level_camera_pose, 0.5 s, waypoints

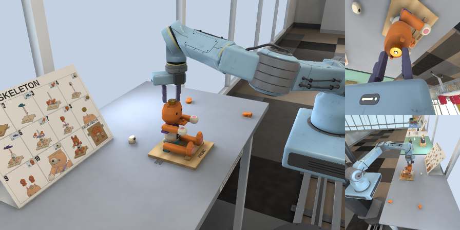R 11 406 954, 0 100 0, 97 0 24, 33. Camera 599, 0 44 90, 100 0 0
R503601489500600500597500524033

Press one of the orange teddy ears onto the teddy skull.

R503596489500600500597500524033
